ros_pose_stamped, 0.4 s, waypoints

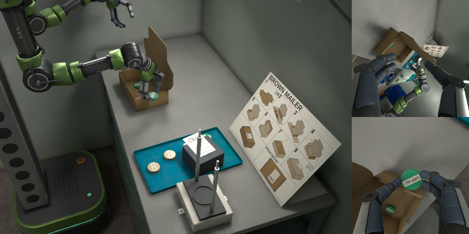R 516 -233 920, 10 -8 -99, -84 -54 -4, 37, tips 0 -26 144, 12 28 147, -12 29 146. L 526 181 1075, 31 -72 -62, 60 -36 71, 60, tips 0 39 145, 12 -38 146, -12 -38 147. Base. Camera 175 -1364 1814, 28 70 -66, 93 -37 0
right_pose: {position: {x: 0.5156, y: -0.2329, z: 0.9203}, orientation: {x: 0.875, y: -0.480, z: 0.062, w: 0.012}}
right_gripper: {position: 0.0373}
right_thumb: {thumb_x: 0.0000, thumb_y: -0.0260, thumb_z: 0.1445}
right_index: {index_x: 0.0115, index_y: 0.0280, index_z: 0.1467}
right_middle: {middle_x: -0.0115, middle_y: 0.0289, middle_z: 0.1464}
left_pose: {position: {x: 0.5264, y: 0.1812, z: 1.0749}, orientation: {x: 0.825, y: 0.363, z: -0.001, w: 0.434}}
left_gripper: {position: 0.0597}
left_thumb: {thumb_x: 0.0000, thumb_y: 0.0391, thumb_z: 0.1455}
left_index: {index_x: 0.0115, index_y: -0.0377, index_z: 0.1464}
left_middle: {middle_x: -0.0115, middle_y: -0.0378, middle_z: 0.1466}
base: {forward: 0.0000, left: 0.0000, turn_left: 0.000}

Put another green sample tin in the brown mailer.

right_pose: {position: {x: 0.5207, y: -0.0702, z: 0.8843}, orientation: {x: 0.877, y: -0.476, z: 0.061, w: 0.009}}
right_gripper: {position: 0.0223}
right_thumb: {thumb_x: 0.0000, thumb_y: -0.0061, thumb_z: 0.1370}
right_index: {index_x: 0.0115, index_y: 0.0099, index_z: 0.1408}
right_middle: {middle_x: -0.0115, middle_y: 0.0108, middle_z: 0.1414}
left_pose: {position: {x: 0.5264, y: 0.1814, z: 1.0749}, orientation: {x: 0.825, y: 0.363, z: -0.001, w: 0.434}}
left_gripper: {position: 0.0603}
left_thumb: {thumb_x: 0.0000, thumb_y: 0.0394, thumb_z: 0.1455}
left_index: {index_x: 0.0115, index_y: -0.0382, index_z: 0.1462}
left_middle: {middle_x: -0.0115, middle_y: -0.0386, middle_z: 0.1464}
base: {forward: 0.0000, left: -0.0001, turn_left: 0.000}
